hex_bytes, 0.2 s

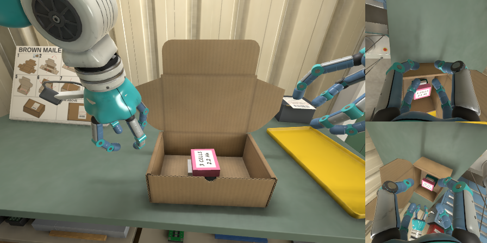R 224 113 250, -45 81 38, -55 8 -83, 66, tips 0 -40 123, 39 0 123, 0 39 123, -39 0 123. L -108 182 278, 2 95 30, -77 -18 62, 44, tips 0 31 123, 26 0 123, 0 -26 123, -26 0 123. Base. Head 3 28. Camera 314, 0 47 88, 100 0 0

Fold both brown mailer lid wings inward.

85D7A675578576B6C57AD80080080080080080080080080080080080079A6E38428098218D2A1D800800800800800800800800800800800800800800800800800
